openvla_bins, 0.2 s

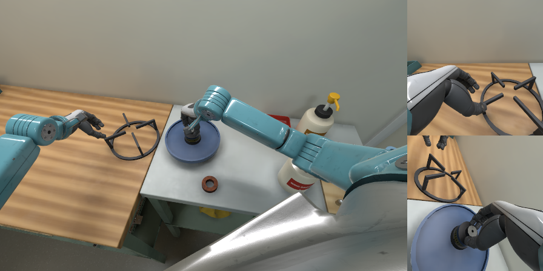R -42 -24 669, 1 61 79, -55 -66 51, 27, tips 15 26 124, 24 67 125, 6 68 125. L -355 -18 641, 37 39 85, 51 68 -53, 37, tips 15 -21 124, 21 -72 125, 4 -73 125. Base. Head -28 52. Camera 607, 0 -62 -79

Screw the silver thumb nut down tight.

128 128 128 128 77 63 72 128 128 128 128 129 128 128 128 128 128 128 128 128 128 128 96 128 128 128 128 128 128 128 128 128 128 128 128 128 128
